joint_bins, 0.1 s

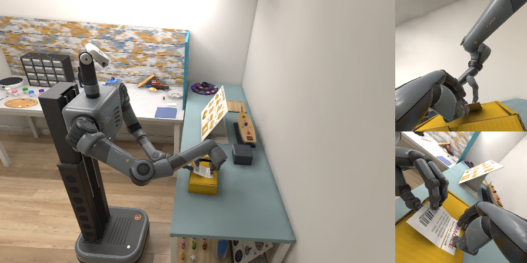R joints 60 29 -48 67 88 -69 -49, 652 -27 947, 0 1 -100, 9 100 1, 24, tips 20 29 123, 26 70 124, 6 69 124, -15 70 121. L joints 8 18 -51 92 -89 -50 127, 554 -26 967, 85 -27 -45, -52 -25 -82, 19, tips 17 -29 124, 25 -64 124, 6 -64 124, -14 -65 121. Torso joints 707. Base. Camera 562 -975 1838, -1 83 -56, 100 6 7

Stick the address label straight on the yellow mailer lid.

128 128 128 128 128 128 128 76 127 126 129 128 128 128 128 128 128 128 128 128 128 128 128 128 128 128 128 45 128 128 128 128 128 128 128 128 128 128 128 128 128 128 128 128
